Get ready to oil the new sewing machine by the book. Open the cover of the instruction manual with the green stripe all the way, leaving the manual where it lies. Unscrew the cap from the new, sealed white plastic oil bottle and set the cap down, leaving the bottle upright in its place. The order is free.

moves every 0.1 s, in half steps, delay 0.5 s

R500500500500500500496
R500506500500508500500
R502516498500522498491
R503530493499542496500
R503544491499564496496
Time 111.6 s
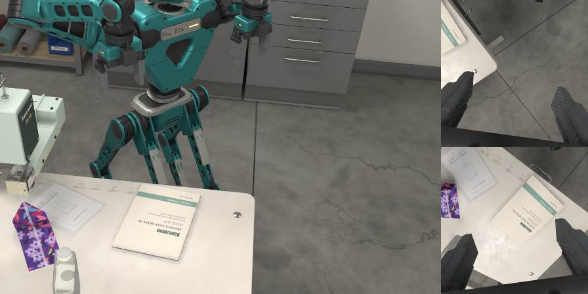C538 R452691544500600500575500566094e389657576 L533690589500600500575500566094e559648657

R505556491499580494500
R505562491499588494496
R505562491501590492500
R507562491503592491495
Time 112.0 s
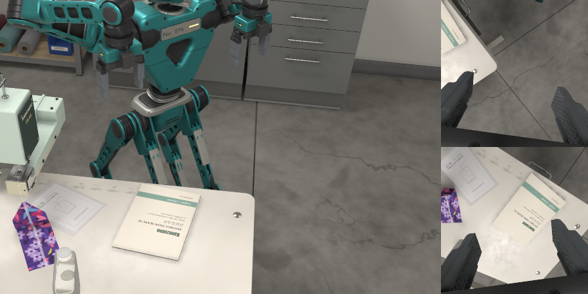C538 R452694543501600500583499556085e389657576 L533690589500600500575500566094e559648657

R506564489503592491500e497498505
R504564489503592491496e499494506
R505562491504592489500e501494504
R505564491506592489495e506492501
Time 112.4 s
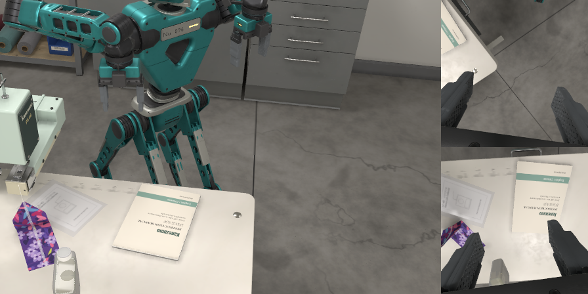C538 R453706542504600498600496498077e386659576 L533690589500600500575500566094e559648657

R505564491506592489500e512488500
R505564491508592489496
R505562491508590489500
R505564491510590488496
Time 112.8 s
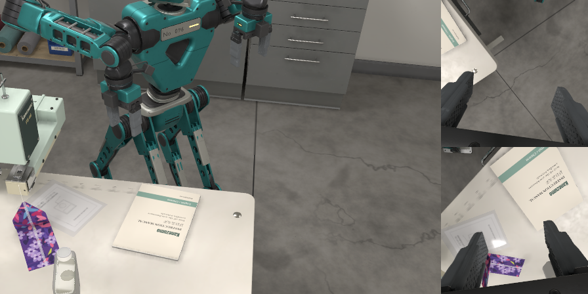C538 R454721539509600495574491433068e385660577 L533690589500600500575500566094e559648657

R505562491510592486500
R505562491510592486495e536484486
R505564491512590486500e544484481
R505564491514590486496e547490476
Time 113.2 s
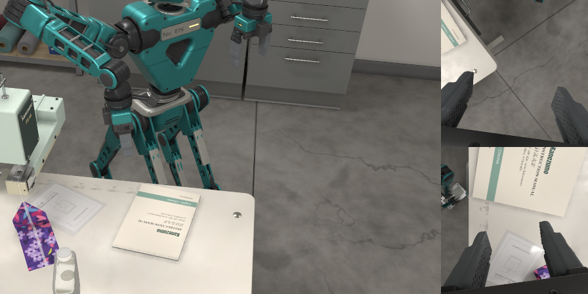C538 R455735537513599494512492401059e388657577 L533690589500600500575500566094e559648657

R505562491516590485500e553492474
R505562493516590483500
R503564493516588483500
R503564493516582485500
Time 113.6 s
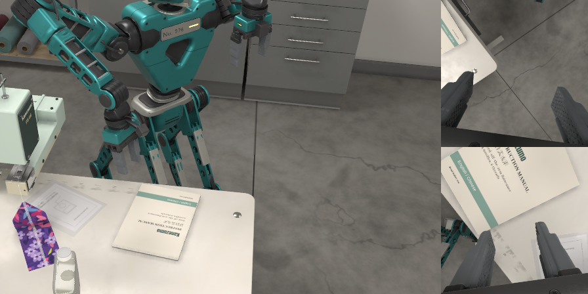C538 R456749535517598491445502416050e394654574 L533690589500600500575500566094e559648657

R503560495514568488500
R502556498509548491497
R500544500505528493497
R500530500502510498497
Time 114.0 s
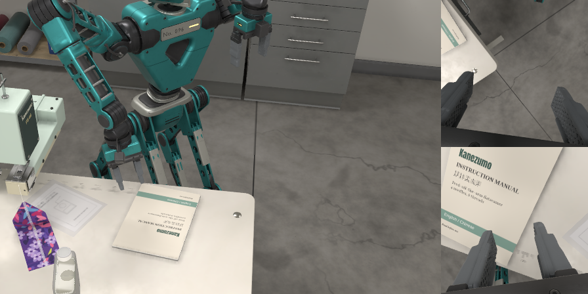C538 R458764534522597489406518471046e406653567 L533690589500600500575500566094e559648657

R500516500500502500497
R500506500
hold
hold
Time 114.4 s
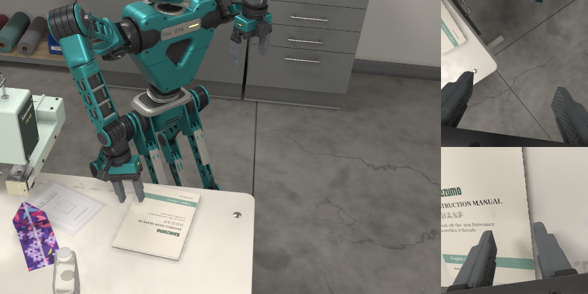C538 R458777533525596487405527517046e419657560 L533690589500600500575500566094e559648657

hold
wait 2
R502504500
R502508500
R502510500500498500500
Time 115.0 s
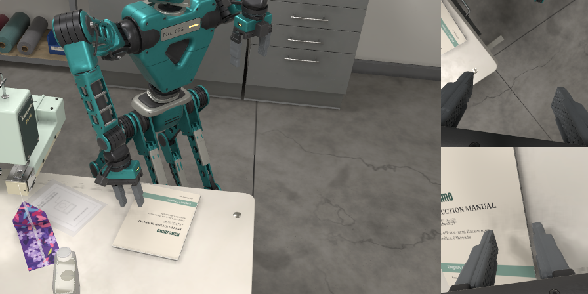C538 R458780533525596487406527520043e422659558 L533690589500600500575500566094e559648657

R502510500
R502510500
R500510500
R500510500
R500510500
R500510500
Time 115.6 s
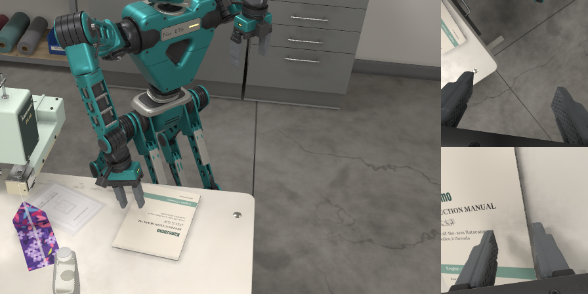C538 R458781533525596487406527519043e423660557 L533690589500600500575500566094e559648657

R500512500
R500512500
R500500500
hold
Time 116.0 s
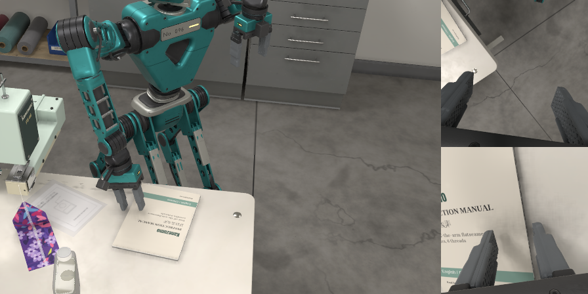C538 R458784533525596487406527519043e425662556 L533690589500600500575500566094e559648657

hold
hold
hold
hold
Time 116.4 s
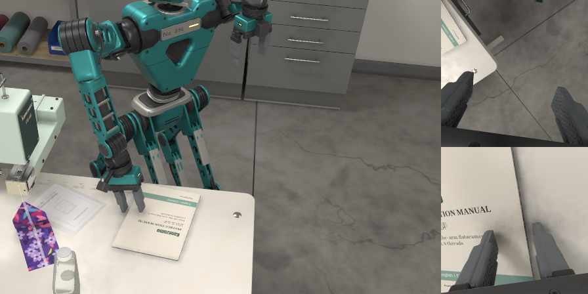C538 R458785533525596487406527519043e426663555 L533690590500600500575500566094e559648657

R502500500
R504500499
R508498499
R510498498
R508498499500502500500
R508498497
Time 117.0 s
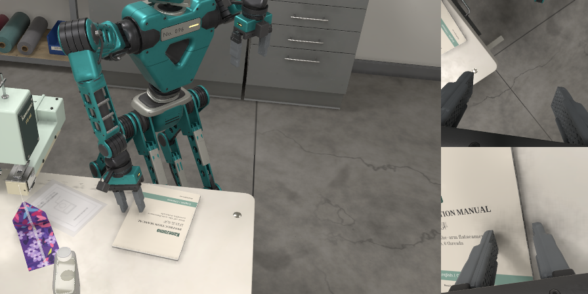C538 R458785533525596487406527519043e425663555 L533690589500600500575500566094e559648657

R508494499
R508490499
R506486499
R504480499
